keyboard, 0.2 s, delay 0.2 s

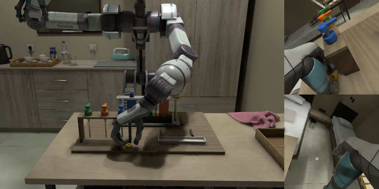R -532 13 1273, 0 100 0, -44 0 -90, 119, tips 21 -14 152, 30 130 154, 6 130 155. L -56 488 885, 0 100 1, 99 0 11, 39, tips 21 -28 153, 34 -88 155, 9 -88 155. Base. Camera 535, 0 31 95, 100 0 0

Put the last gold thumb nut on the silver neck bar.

L> f5
